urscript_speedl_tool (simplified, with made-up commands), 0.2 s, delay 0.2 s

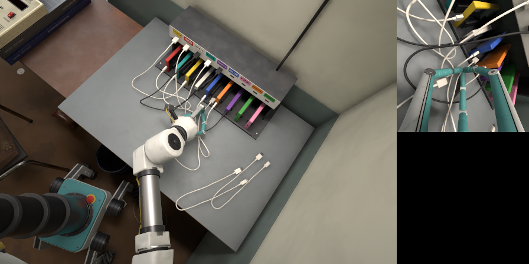R 80 824 341, 40 67 62, 91 -37 -19, 0, tips 0 -7 198, 5 3 197, -6 4 198. Base. Camera 841, 8 95 31, 100 -8 0

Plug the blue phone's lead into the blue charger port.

speedl(in_tool([0.020, 0.011, -0.042, 0.00, 0.00, 0.00]), a=5)
rq_move(255)
set_thumb([0.000, 0.000, 0.000])
set_index([0.000, 0.000, 0.000])
set_middle([0.000, 0.000, 0.000])
set_base([0.000, 0.000, 0.00])
